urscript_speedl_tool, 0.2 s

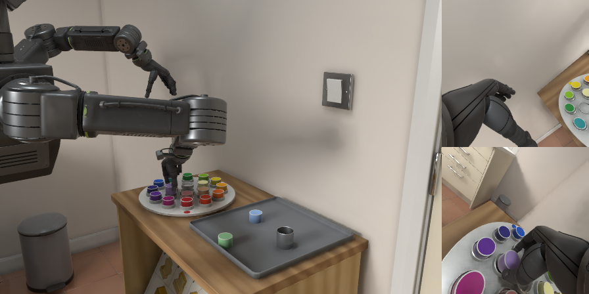R -157 430 1112, 0 100 0, -51 0 86, 20, tips 12 15 104, 12 57 106, 6 37 55, -8 35 50, -18 34 45. L -201 178 1300, 0 100 0, -82 0 -58, 81, tips 13 10 103, 18 -89 104, 3 -90 105, -11 -90 102, -24 -88 86. Base. Camera 481, 0 27 96, 100 1 0

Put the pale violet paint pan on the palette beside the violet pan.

speedl(in_tool([-0.006, 0.006, 0.001, 0.00, 0.00, 0.00]), a=5) # right
rq_move(241) # right
set_thumb([0.000, 0.000, 0.000]) # right
set_index([0.000, 0.000, 0.000]) # right
set_middle([0.000, 0.000, 0.000]) # right
set_ring([0.000, 0.000, 0.000]) # right
set_little([0.000, 0.000, 0.000]) # right
speedl(in_tool([0.000, 0.000, 0.000, 0.00, 0.00, 0.00]), a=5) # left
rq_move(0) # left
set_thumb([0.000, 0.000, 0.000]) # left
set_index([0.000, 0.000, 0.000]) # left
set_middle([0.000, 0.000, 0.000]) # left
set_ring([0.000, 0.000, 0.000]) # left
set_little([0.000, 0.000, 0.000]) # left
set_base([0.000, 0.000, 0.00])
